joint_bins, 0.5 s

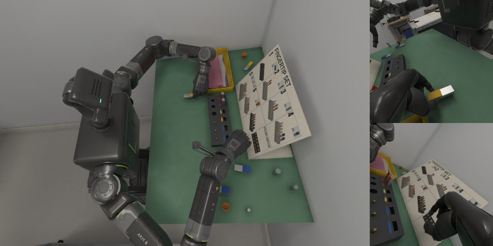R joints 91 51 -77 117 59 -43 35, 536 -68 131, 32 30 -90, 66 61 44, 9, tips 15 30 124, 15 64 125, 6 44 74, -10 40 66, -21 39 59. L joints 79 62 -67 99 123 -94 -53, 380 259 37, -34 5 -94, 14 99 0, 6, tips 15 -32 124, 16 -62 125, 7 -45 62, -10 -42 56, -22 -41 51. Torso joints 200. Base. Camera 394 -324 846, -9 46 -89, 99 -9 -14

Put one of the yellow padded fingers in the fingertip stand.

128 128 128 128 128 128 128 25 128 128 128 128 128 128 128 128 128 128 128 128 128 128 128 141 142 144 163 120 153 134 0 128 128 128 128 128 128 128 128 128 128 128 128 128 128 128 128 128 128 128
